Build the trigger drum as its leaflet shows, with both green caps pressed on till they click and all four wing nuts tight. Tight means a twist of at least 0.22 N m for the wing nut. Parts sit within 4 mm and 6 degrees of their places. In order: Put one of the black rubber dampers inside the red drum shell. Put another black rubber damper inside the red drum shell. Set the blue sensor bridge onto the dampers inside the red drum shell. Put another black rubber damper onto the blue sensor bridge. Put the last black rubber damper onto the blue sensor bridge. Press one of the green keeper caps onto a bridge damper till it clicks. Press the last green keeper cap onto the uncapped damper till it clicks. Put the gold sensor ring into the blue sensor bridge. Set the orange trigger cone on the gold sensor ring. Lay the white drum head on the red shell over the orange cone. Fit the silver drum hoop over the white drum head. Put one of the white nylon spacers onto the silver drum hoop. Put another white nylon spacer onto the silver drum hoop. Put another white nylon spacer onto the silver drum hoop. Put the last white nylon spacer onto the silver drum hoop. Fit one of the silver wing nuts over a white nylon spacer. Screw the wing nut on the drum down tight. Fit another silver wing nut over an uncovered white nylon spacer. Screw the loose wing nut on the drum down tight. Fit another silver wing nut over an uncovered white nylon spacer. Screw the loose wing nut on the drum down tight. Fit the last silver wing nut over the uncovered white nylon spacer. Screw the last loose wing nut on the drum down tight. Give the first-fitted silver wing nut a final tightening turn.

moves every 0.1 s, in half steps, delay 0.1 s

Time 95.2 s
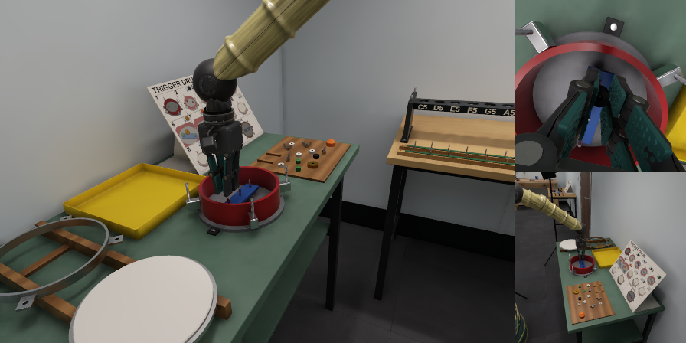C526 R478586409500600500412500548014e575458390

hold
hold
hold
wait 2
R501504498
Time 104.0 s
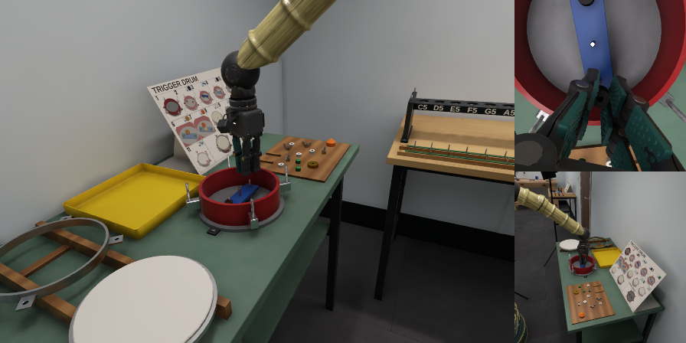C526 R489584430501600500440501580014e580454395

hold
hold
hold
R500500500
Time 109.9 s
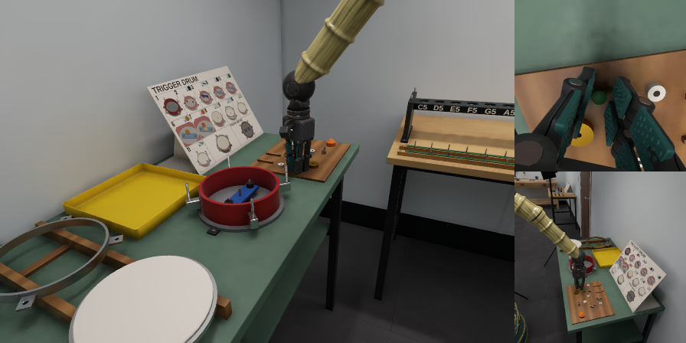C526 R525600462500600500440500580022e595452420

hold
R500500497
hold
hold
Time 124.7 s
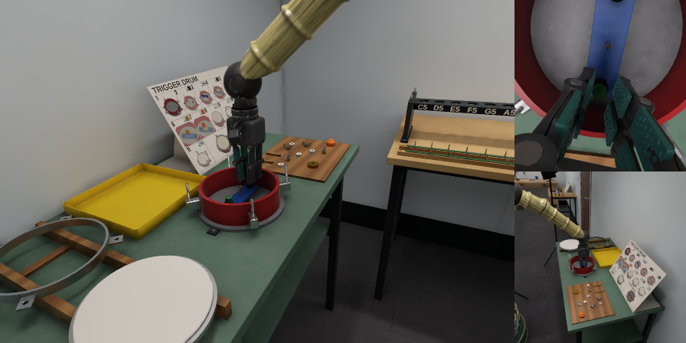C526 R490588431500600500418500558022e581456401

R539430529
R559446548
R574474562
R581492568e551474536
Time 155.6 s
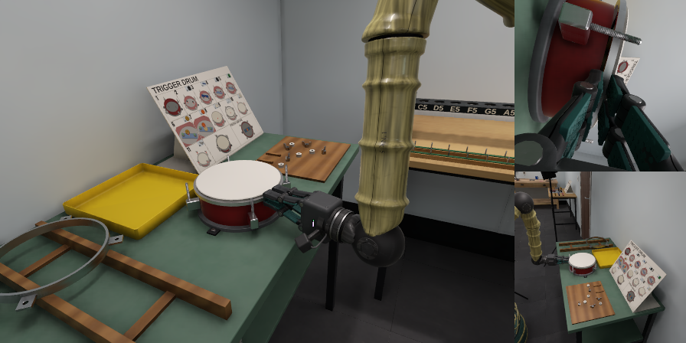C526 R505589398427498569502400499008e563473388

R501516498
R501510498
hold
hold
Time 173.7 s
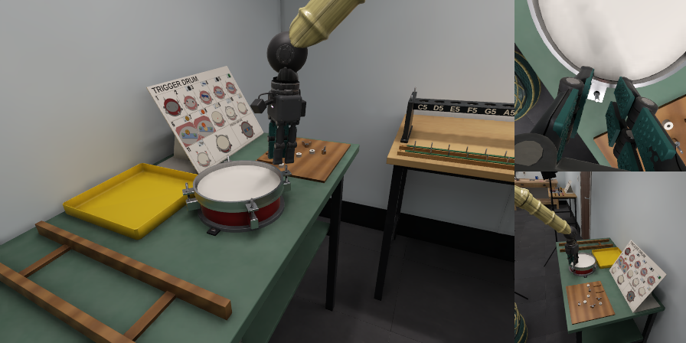C526 R510575427492600498471500596027e606440412

hold
hold
hold
R501500517501492498497
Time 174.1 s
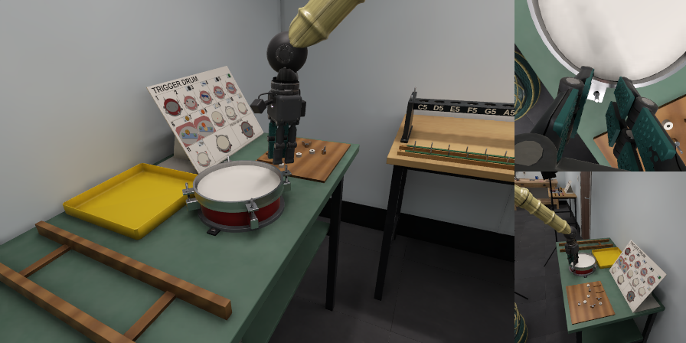C526 R510575427492600498471500596027e606439410

R501500535501484498500
R501500557500476497500
R502500568501470496500
R502500574504466495500
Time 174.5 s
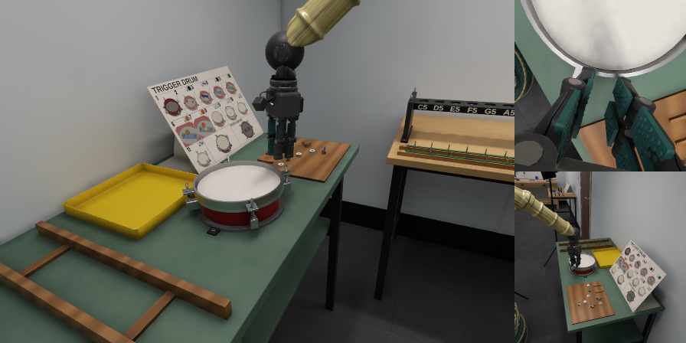C526 R511575436494600497458500591024e607442417

R502500574505464497500
R501498575504464498500
R501500575503466497500
R502508574504466495500
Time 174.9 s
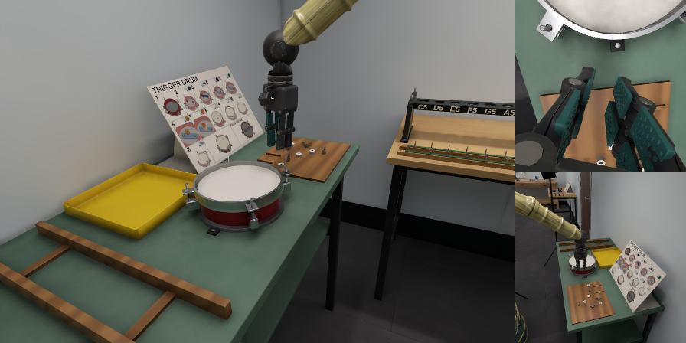C526 R511575453497600498435500576024e610448430

R502516571504468495500
R501532562504478498500
R501546551503488500500
R501550530500494500500
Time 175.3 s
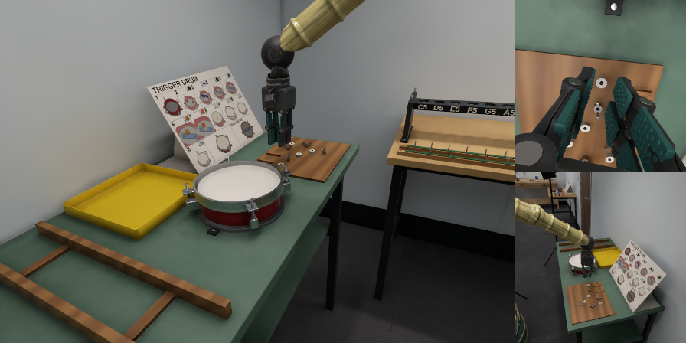C526 R512580467500600500421500562024e610455440

R498542511
R500528500
R500514497
R501506498
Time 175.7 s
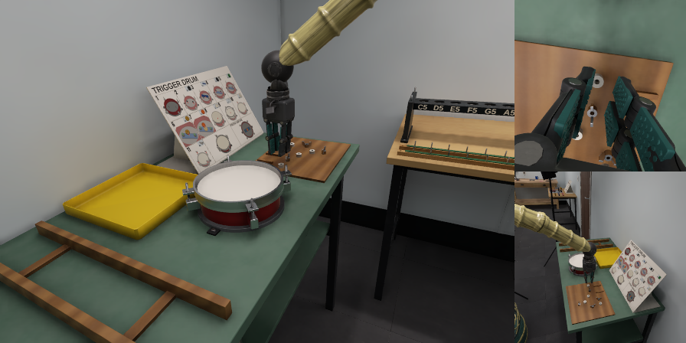C526 R512588470500600500420500560024e607461444

hold
hold
hold
R501512498
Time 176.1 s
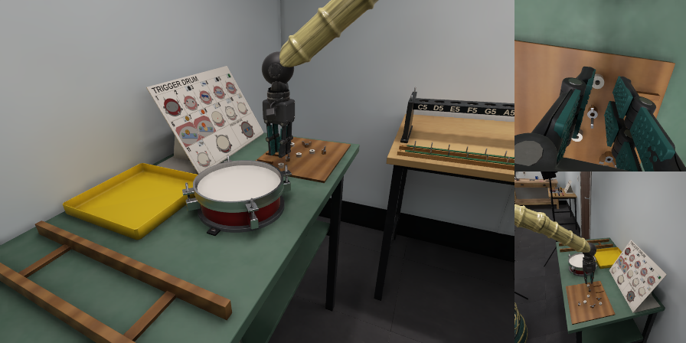C526 R512589470500600500420500561024e607461444

R504526498
R504538498
R503538500
R500530500
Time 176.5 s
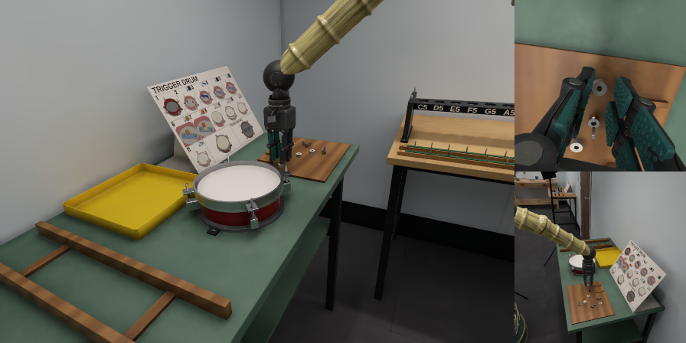C526 R513595470500600500420500561024e605463445

R500520500
hold
R501502498
R500498497502500501476
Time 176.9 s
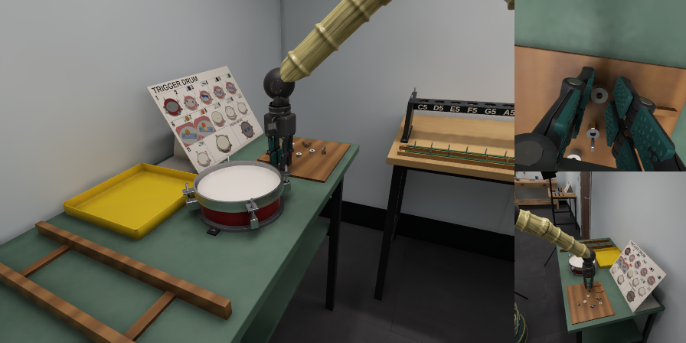C526 R513599470500600500420500561024e604466445

hold
R500498500500500500500
hold
R500500500
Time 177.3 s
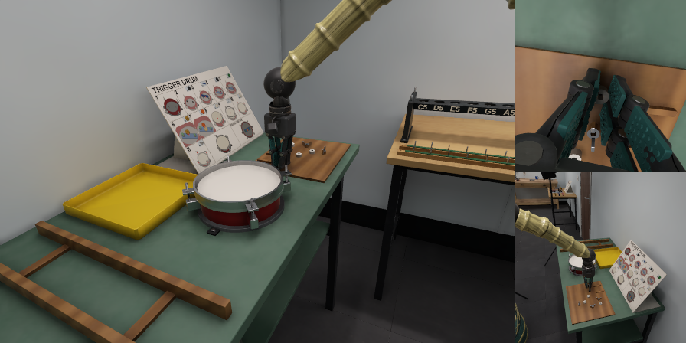C526 R513599470500600500420500561013e604465445

hold
hold
R500480500
R500458500
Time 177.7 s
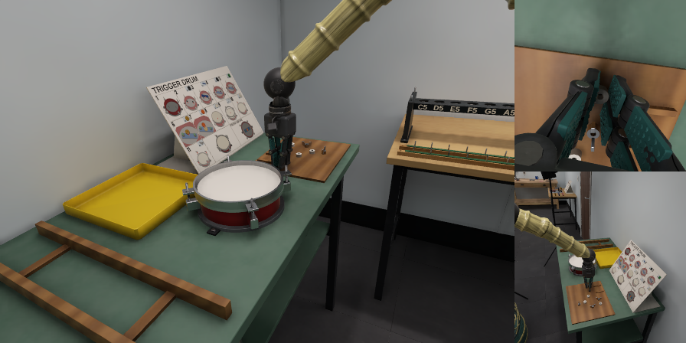C526 R513599470500600500420500561014e604465445

R501428498500496500500
R501408496500494500500
R497396495501492498500
R488400487500490497500
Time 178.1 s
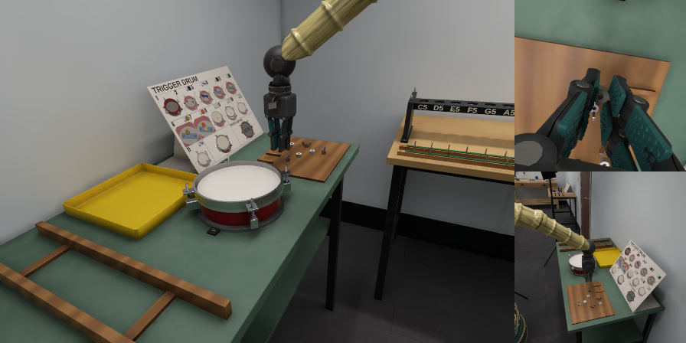C526 R513582470499600500419499558014e609459443

R465420464498490499500
R445446441500490500500
R431472430501490498500
R427490423500490500500
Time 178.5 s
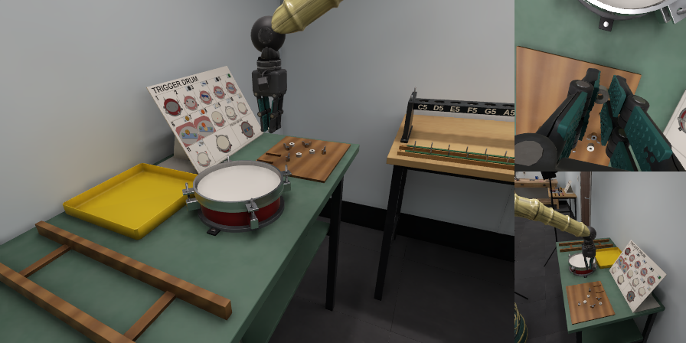C526 R504567461500600500414500552013e610453438

R425500421499490502500
R425500424499490502500
R427500423500488500500
R425500421500488500500
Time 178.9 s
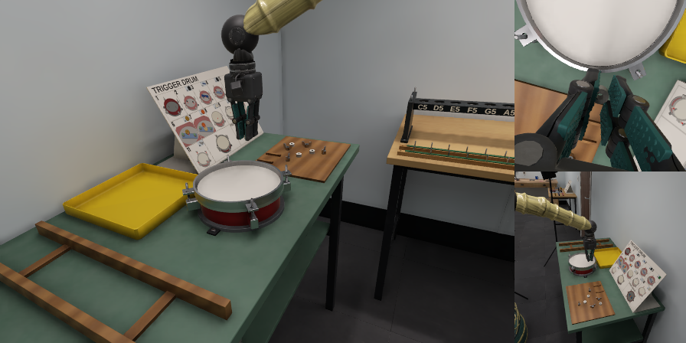C526 R488566445500600500411500545013e597456429

R425500421500490500500
R427500423499490502500
R427502423500490503500
R425502424502490501500
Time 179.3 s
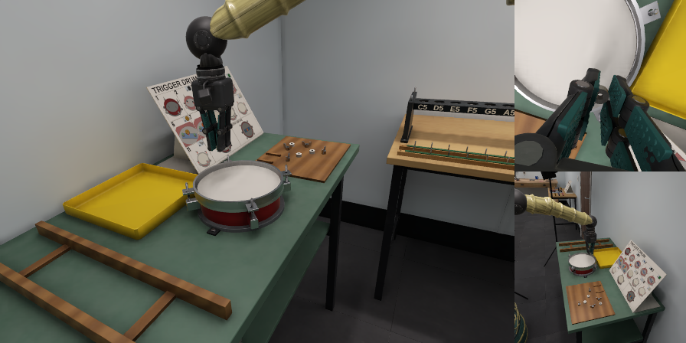C526 R471566428501600500407501538013e584462419

R425502424500492500500
R431508430499492502500
R451518449
R472524471
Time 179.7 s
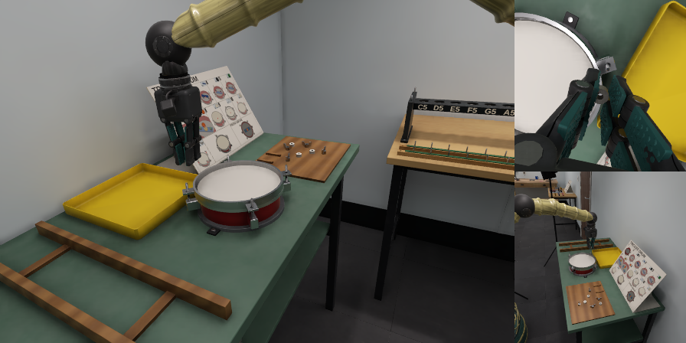C526 R455567412501600500405501531013e571471409

R489522488
R497514497
R500506500
R502502501
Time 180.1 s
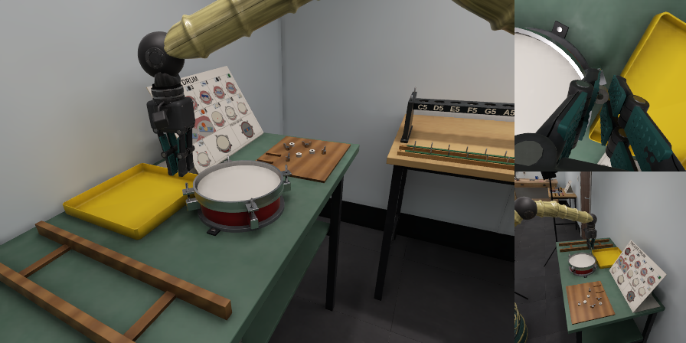C526 R453572410500600500405500532013e568475406

hold
hold
hold
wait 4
R504516501
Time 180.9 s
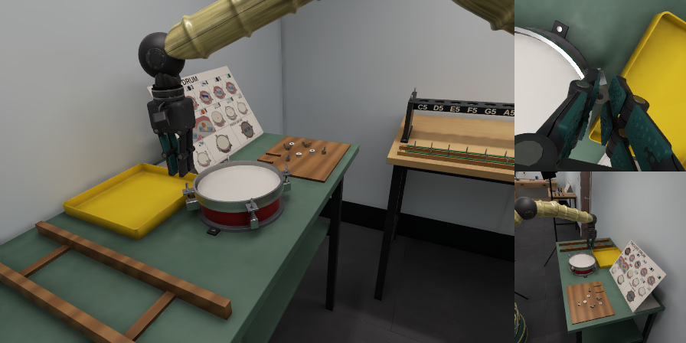C526 R453572410500600500405500532013e568475406

R509528502
R507528501e499508510
R503518500e498508509
R501518498
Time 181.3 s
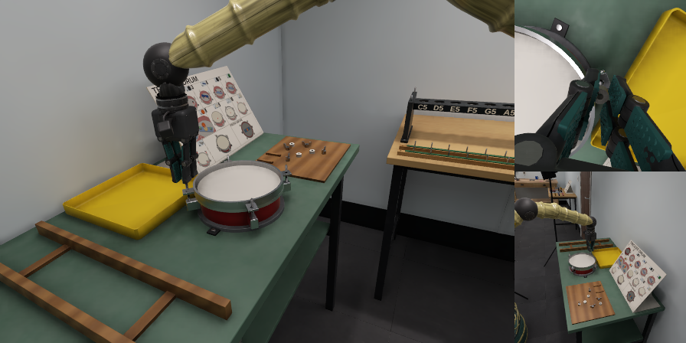C526 R454577411500600500405500532013e568476408

R498518499
R498512499
hold
hold
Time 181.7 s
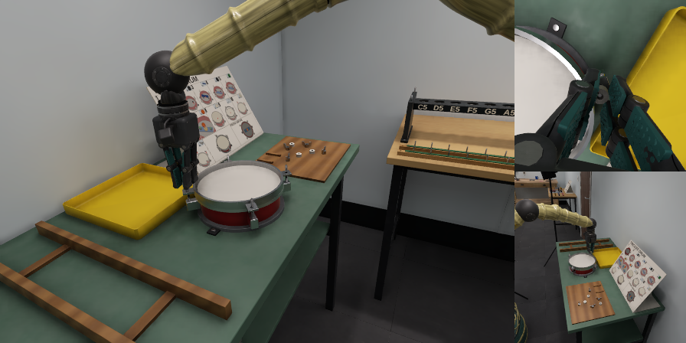C526 R454580410500600500405500532013e567478408

R501510498
R500518500500500500511
R500514500
R500504500
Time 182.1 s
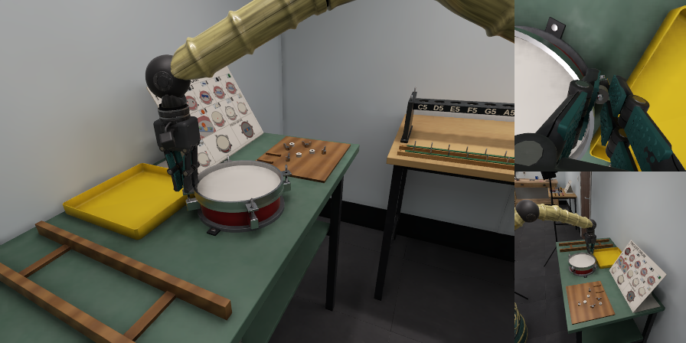C526 R454582410500600500405500532018e566479408

hold
hold
hold
R502482501
R508466507500502500500
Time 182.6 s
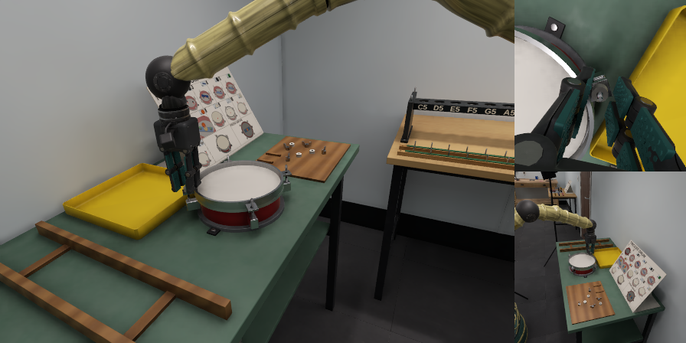C526 R454582410500600500405500532025e566479408

R529462531500506500500
R554472557500510500500
R566484573500514500500
R570494575500514500500
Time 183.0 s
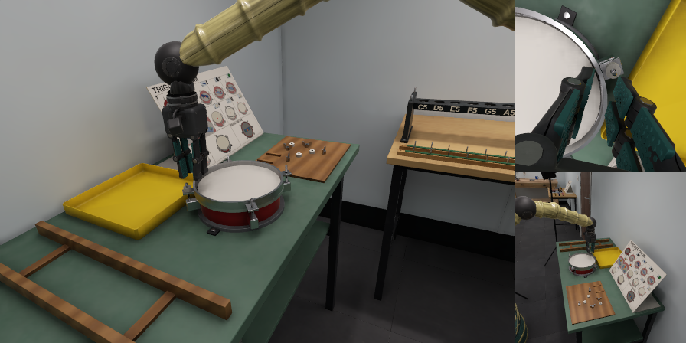C526 R460576417500600500407500536025e572472412

R570498575500514500500
R570498575500514500500
R569498576501514498500
R567498575500514497500
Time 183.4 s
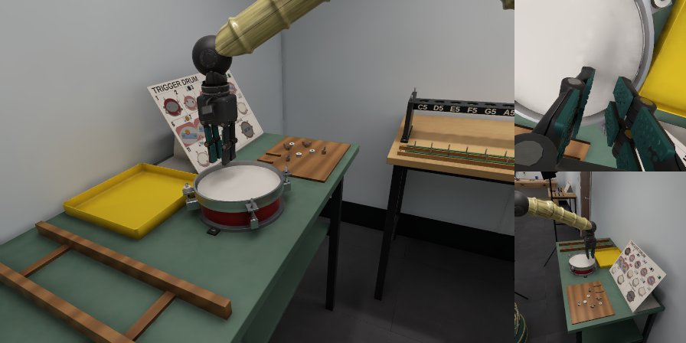C526 R476575433499600500411499545025e584464422

R569500573500514497500
R570500575500514500500
R570498575500514500500
R570498575501514498500
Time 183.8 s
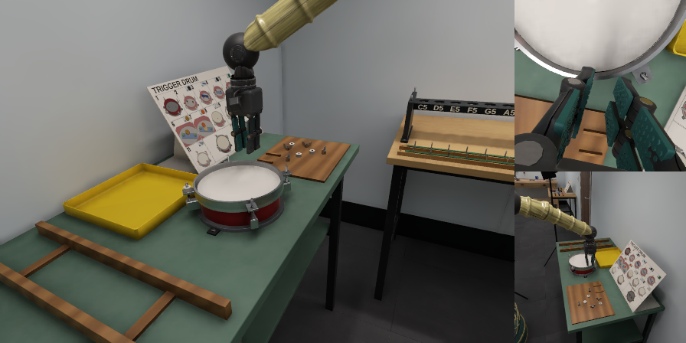C526 R491575450499600500416500555025e596459430

R569500576501514498500e552490540
R569498576500512500500e555492543
R572498576500512500500
R569500573501514498500
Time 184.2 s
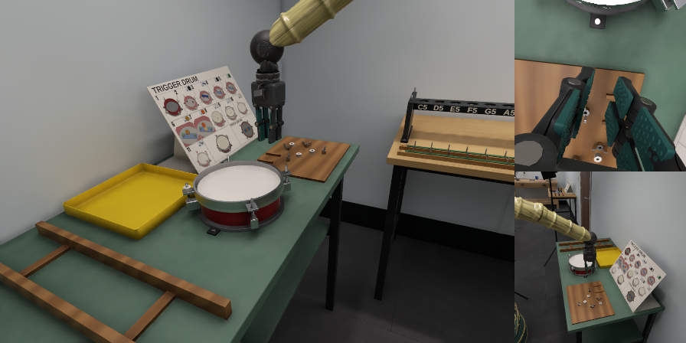C526 R507575466499600500422499563025e608456439

R567504572500514497500
R566514571498514499500
R557534563500510500500
R543550548
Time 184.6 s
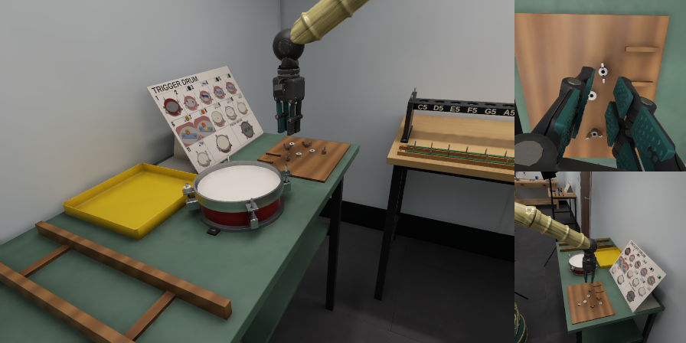C526 R522576482500600499429500571025e618455446

R523552525501502498500
R509544508
R502528501
R498516499
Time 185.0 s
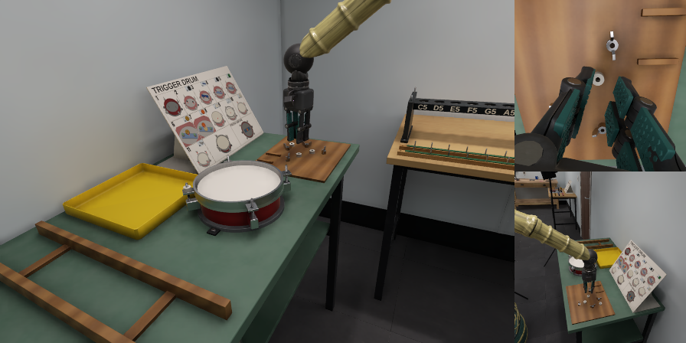C526 R528587489500600500431500572025e619459451

hold
hold
R501498498
R501498498
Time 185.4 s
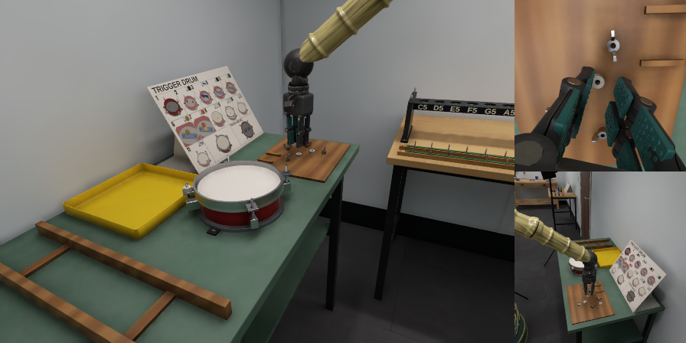C526 R528589489500600500431500572025e618460451

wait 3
R500498497
hold
hold
R498500499
hold
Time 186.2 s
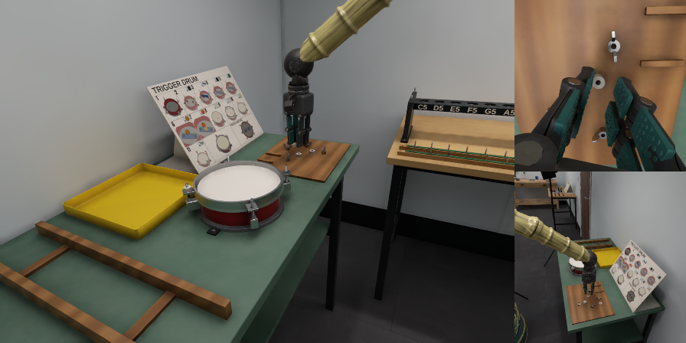C526 R528589489500600500431500572025e618460451

R501506498
R501518498
R503530497
R501540498
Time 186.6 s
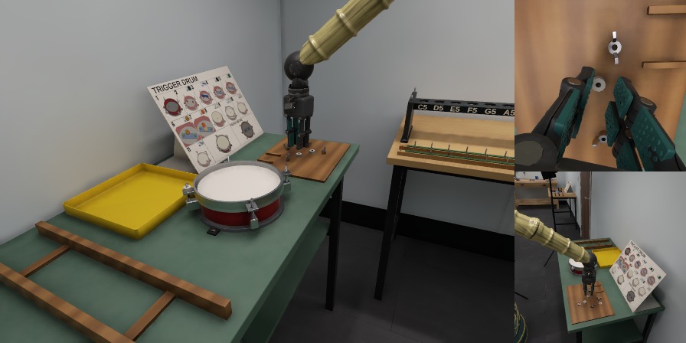C526 R528592489500600500431500572025e618461451

R501536498
R501526498
R501512498
R500504500
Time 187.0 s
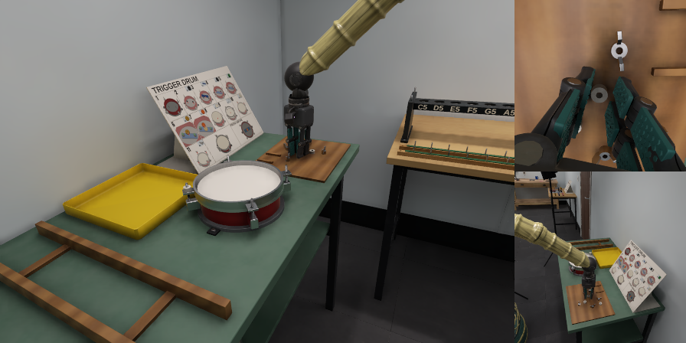C526 R529599489500600500431500572025e615464452

hold
hold
R500500497500500500476
hold
hold
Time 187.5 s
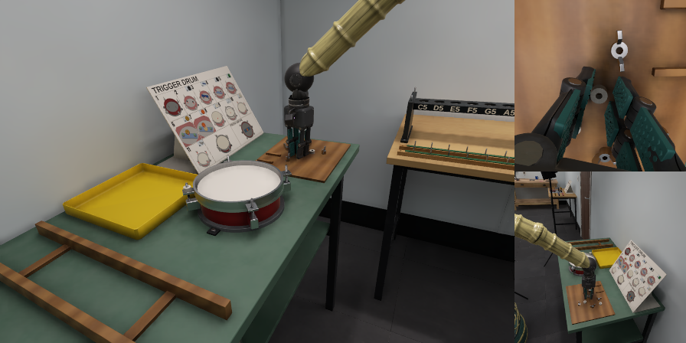C526 R528599489500600500431500572018e615465453

hold
hold
hold
R500480500
R500458500
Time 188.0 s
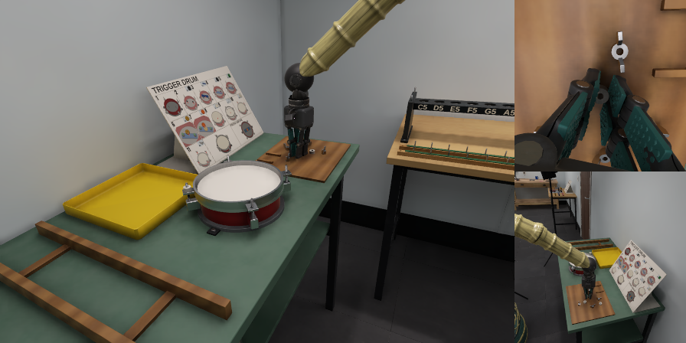C526 R528599489500600500431500572013e615465453

R501430498
R501408496
R498398493
R495400485
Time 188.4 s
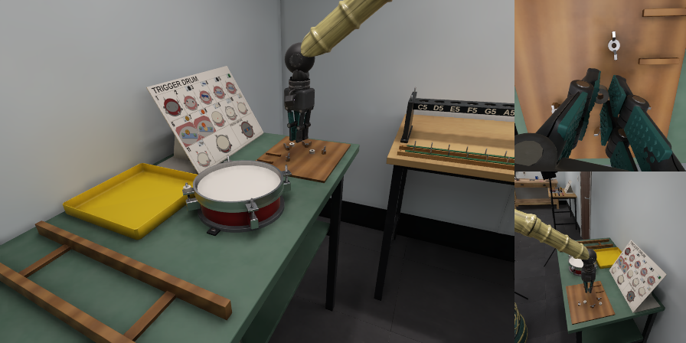C526 R528583488500600500431500572013e620458450

R484420457
R475442428e500466460
R468470409
R465488403
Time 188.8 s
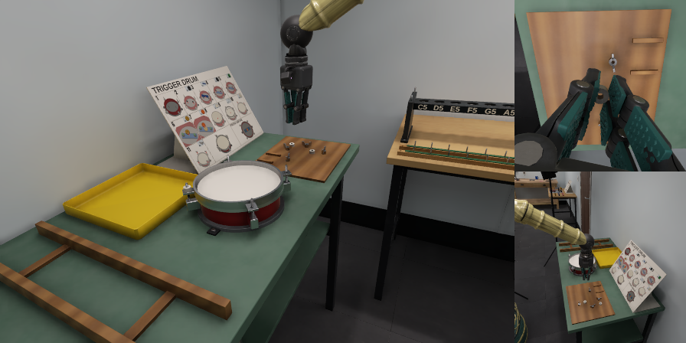C526 R524567477500600500431500572013e623449442

R465498403
R465498400
R465498400
R465500400
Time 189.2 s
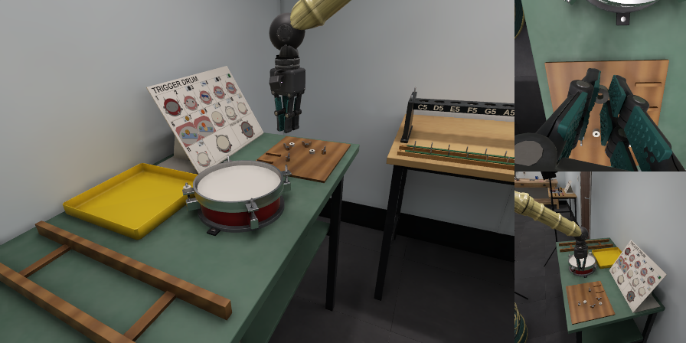C526 R517566456500600500431500572013e617445432

R465500400
R465500400
R465500400
R465500400
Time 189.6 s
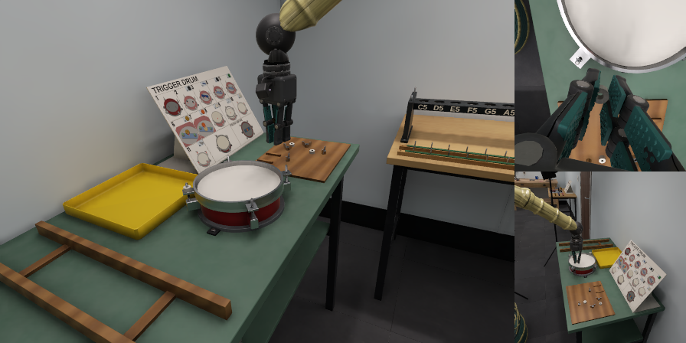C526 R508566434500600500431500572013e609442420

R465500403
R464500402
R464500402
R466500402
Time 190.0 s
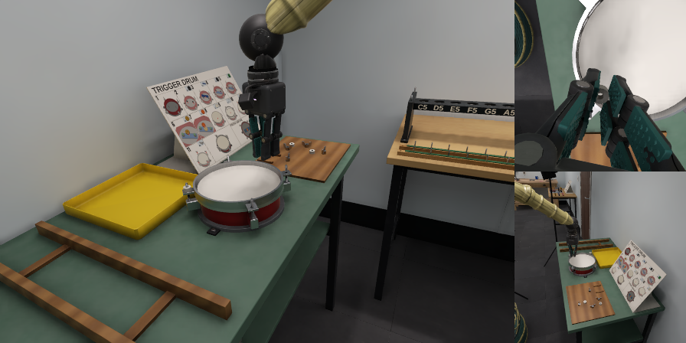C526 R500566413500600500431500572013e602441408

R466502402
R470508410500500500500
R477518435
R486526464
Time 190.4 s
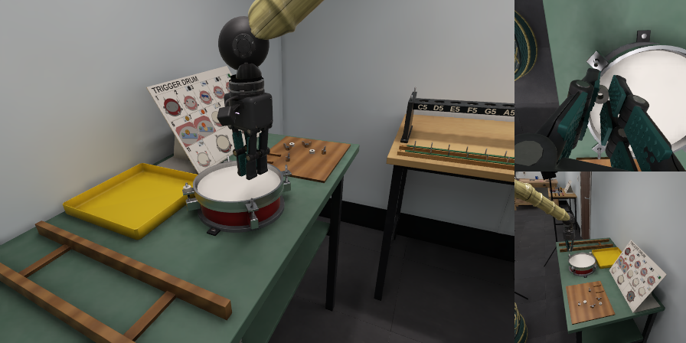C526 R493568393500600501431500572013e594442396

R493522486
R498514496
R501506498
hold
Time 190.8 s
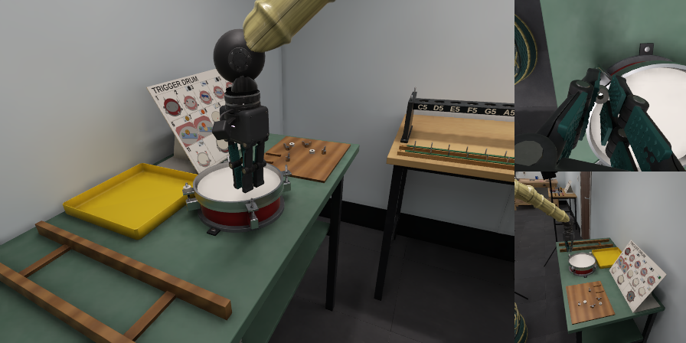C526 R492572390500600500431500572013e590444393

hold
hold
hold
R501514498
R504530498
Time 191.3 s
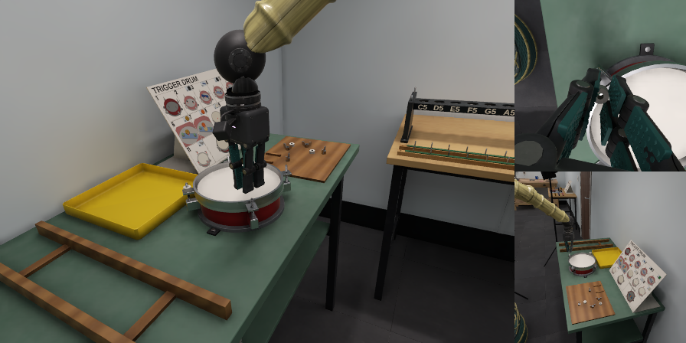C526 R492572390500600500431500572013e590444393

R503530500
R500520500
R501516498
R501518498
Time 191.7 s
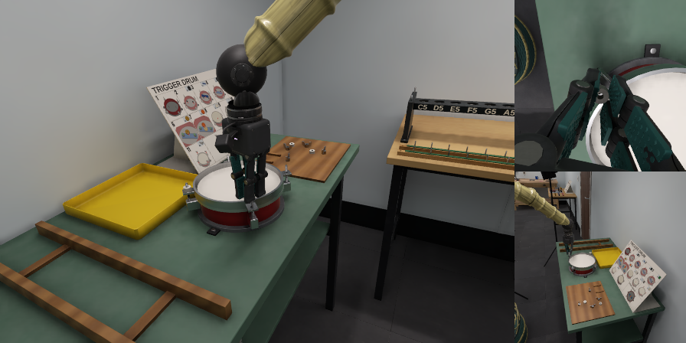C526 R492578390500600500431500572013e588446393

R500516500
R500508500
hold
hold
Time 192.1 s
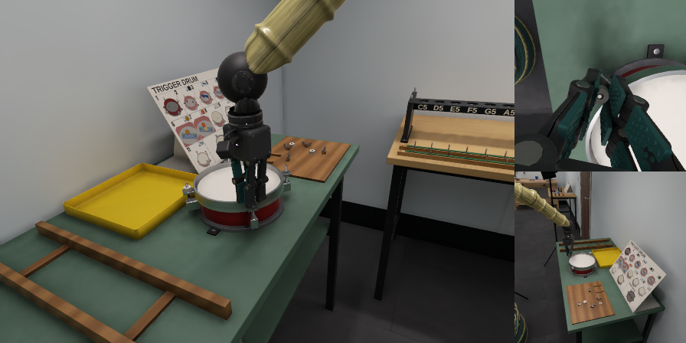C526 R493580390500600500431500572013e587447393

R500508500
R500514500500500500511
R500512500
hold
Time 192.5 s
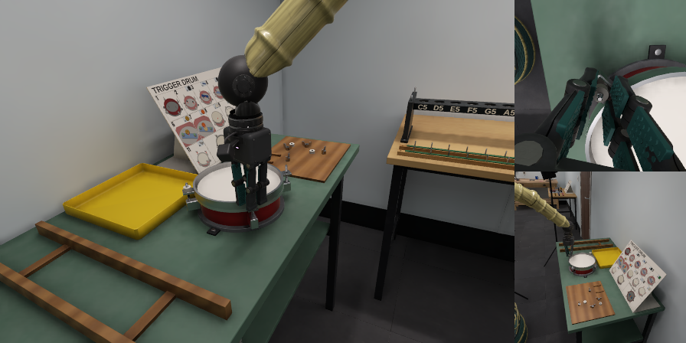C526 R492582390500600500431500572023e586448393

hold
hold
hold
R500482503500502500500
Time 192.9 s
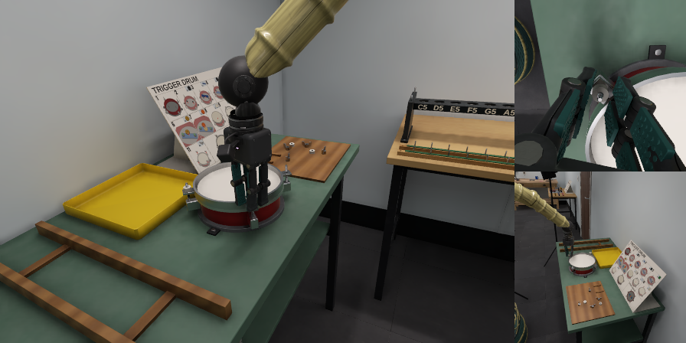C526 R493582389500600500431500572024e586448393

R504464511500504500500
R520462544500512500500
R536474577500522500500
R542486595500526500500
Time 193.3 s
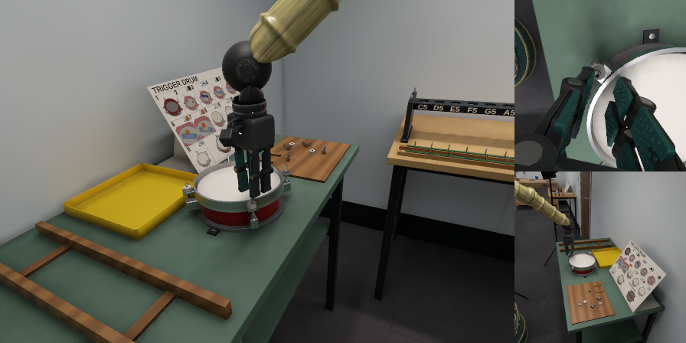C526 R496576396500600501436499577024e590445395

R544494599498528499500
R545498598500528500500
R544500599500526500500
R544500599500526500500
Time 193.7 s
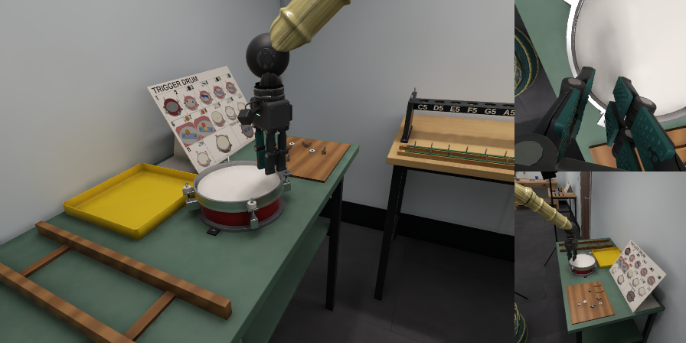C526 R505575417499600500453500588024e598441403

R544500599501528498500
R543498596501528498500
R543498596501526498500
R544498599500526500500
